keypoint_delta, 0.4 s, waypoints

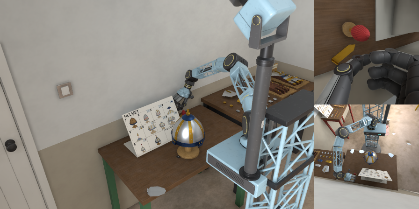R 106 1096 1884, -41 89 -21, -79 -46 -41, 0, tips 0 0 176, 30 14 133, 0 14 132, -30 14 133. Base. Camera 1200, -3 49 87, 100 6 0

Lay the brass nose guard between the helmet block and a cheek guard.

R477545504499502510497502514t500499499i500500500m500502500r500500500 B500500500
